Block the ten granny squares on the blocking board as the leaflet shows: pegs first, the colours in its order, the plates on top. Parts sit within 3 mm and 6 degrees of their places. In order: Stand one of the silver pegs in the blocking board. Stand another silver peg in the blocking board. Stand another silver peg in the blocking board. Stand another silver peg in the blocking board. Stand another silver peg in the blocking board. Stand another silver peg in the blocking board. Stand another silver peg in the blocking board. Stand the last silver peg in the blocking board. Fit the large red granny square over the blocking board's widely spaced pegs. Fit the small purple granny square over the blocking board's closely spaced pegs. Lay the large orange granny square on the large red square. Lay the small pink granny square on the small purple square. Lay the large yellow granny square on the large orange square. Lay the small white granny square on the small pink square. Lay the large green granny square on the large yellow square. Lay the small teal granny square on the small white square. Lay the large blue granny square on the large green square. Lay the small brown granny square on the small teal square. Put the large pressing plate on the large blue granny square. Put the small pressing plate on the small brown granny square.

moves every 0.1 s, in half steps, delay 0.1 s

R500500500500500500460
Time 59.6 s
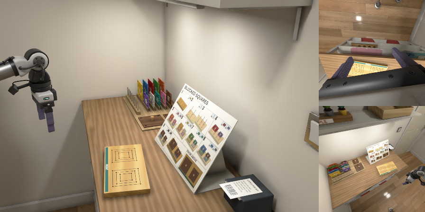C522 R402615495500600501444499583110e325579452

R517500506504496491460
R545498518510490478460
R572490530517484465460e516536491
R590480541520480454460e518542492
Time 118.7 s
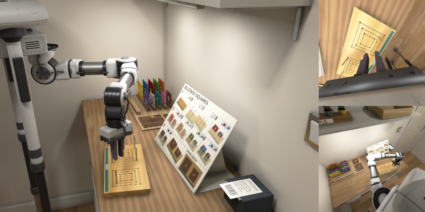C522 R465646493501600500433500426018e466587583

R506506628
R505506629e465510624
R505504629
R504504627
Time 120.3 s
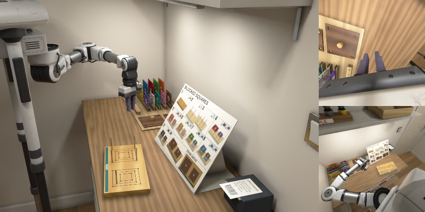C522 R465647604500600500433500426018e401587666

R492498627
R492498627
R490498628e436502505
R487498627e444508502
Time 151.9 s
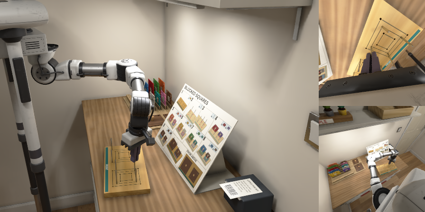C522 R478655499487598512433500426003e466590579

R500512500
R500512500
R500510500
R500508500
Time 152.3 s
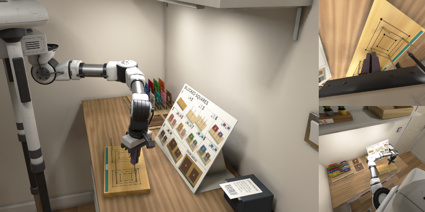C522 R478658499487598512433500426003e466591579

hold
hold
R500500500
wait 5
R500500500500500500515
hold
hold
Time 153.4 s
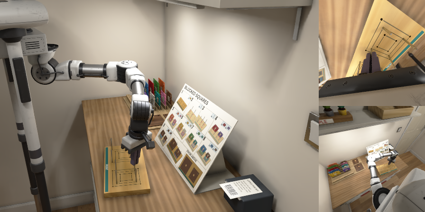C522 R478658499487598512433500426003e466591579

hold
hold
hold
R500486500
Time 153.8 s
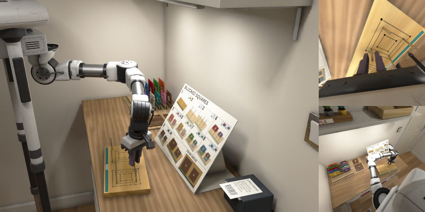C522 R478658499487598512433500426018e466591579

R500462500
R502442503
R502434508
R505442529
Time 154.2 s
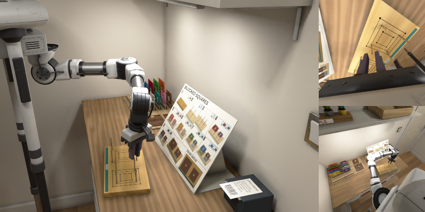C522 R478649499487598512433500426018e466588580

R514460565
R522480598
R524492618
R522500628
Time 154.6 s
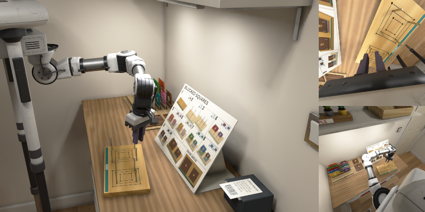C522 R481642515487599512433500426018e465583592

R521502629
R521504629
R519504630
R517502631
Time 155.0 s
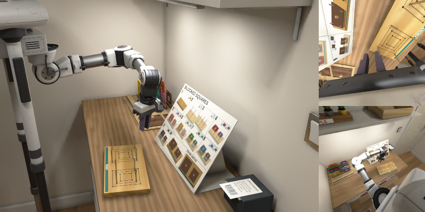C522 R486642543487599512433500426018e458582616

R515500630500502500500e445504589
R512500629500504500500
R512500629500506500500
R511496632501506502500
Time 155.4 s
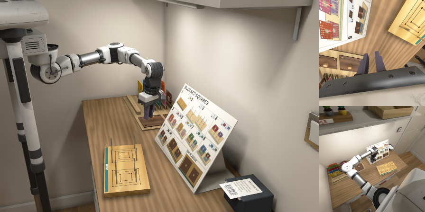C522 R489643572488599511432500427018e446582636

R510496630501508502500
R508496631500510500500
R506494630500510500500
R506492630501510502500
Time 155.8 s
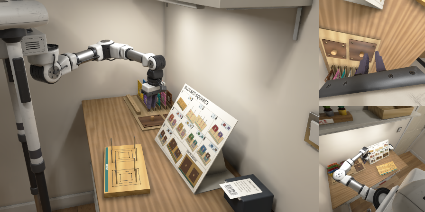C522 R491642600488599512427499432018e432581650

R504490631501512502500
R502490632500514500500
R501490631502514499500
R498490630503516501500
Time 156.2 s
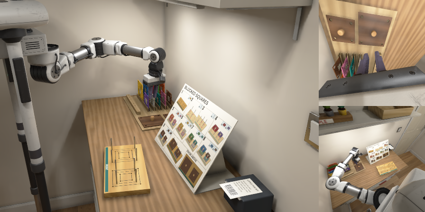C522 R491640629488598513421498439018e418580659

R498490630503516501500
R497490631504518500500
R495490632505518501500
R493492633505520501500
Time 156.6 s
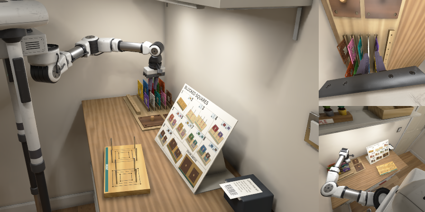C522 R490638657489598517414499449018e409578663

R492496631504520500500
R490500628507520500500
R490504619507520500500
R494508598507516500500
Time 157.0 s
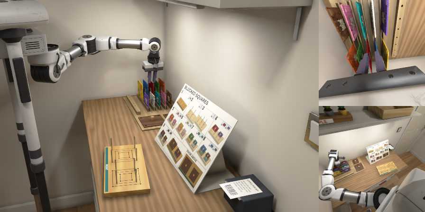C522 R488637685491597521407499463018e404578664

R494512570504510500500
R497512539503506501500
R500506516
R501502502502500499500
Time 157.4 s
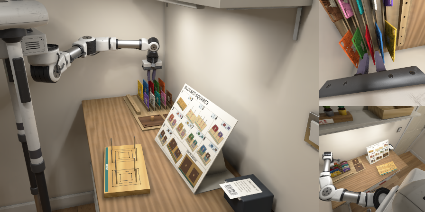C522 R487639698492597524405499469018e404579665

hold
R500500500
R501504502
R500514504
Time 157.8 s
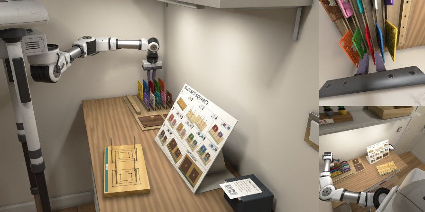C522 R487639699492597525405500469018e404579665

R499522505
R499522505
R499516505
hold
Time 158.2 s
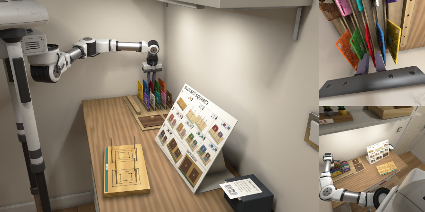C522 R487643700492597525405500469018e404581665

hold
R500500500
hold
R500500500500502500482
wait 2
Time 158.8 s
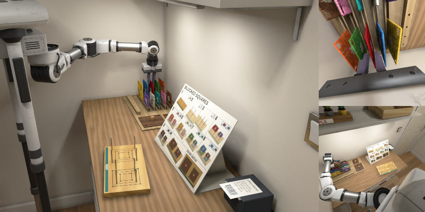C522 R487644700492597525405500469018e404581665

hold
hold
hold
hold
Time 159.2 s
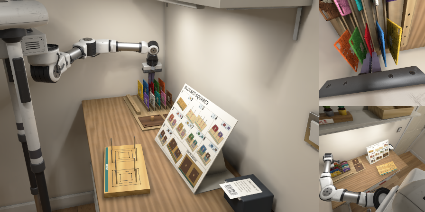C522 R487644700492597525405500470004e404581665

hold
R500486500e503500501
R500460500
R501430497
R501404490
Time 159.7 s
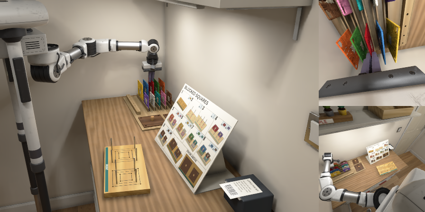C522 R487640700492597525405500470004e404580665

R503394468
R507398443
R508418417
R507444395
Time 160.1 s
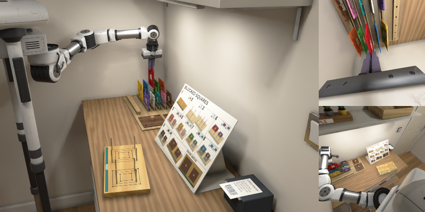C522 R488619693493597525405501470004e404569663

R506468381
R502490374497498502500
R498508372488496502500
R494520370478492501500
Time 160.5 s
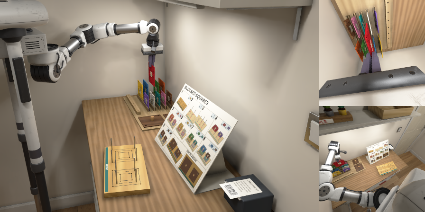C522 R489610669492597525405500469004e404563661

R489528368469484502500e509508499
R484536368463474503500e505514501
R482538368457466506500
R477542368454462508500
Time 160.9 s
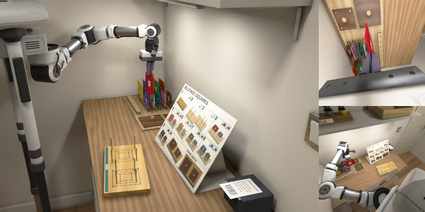C522 R487616641490599504409492459004e406565661

R476542369449458511500
R474542370447454516500
R470540372446454522500
R469540373446454526500
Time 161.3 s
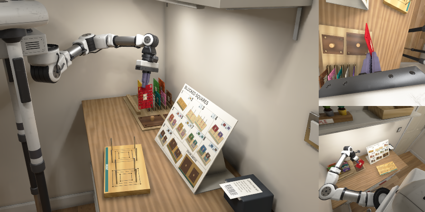C522 R481624613487593466426468441004e406577664

R469538373446456531500
R467536374445460534500
R468534376446464535500
R468532376448468539500
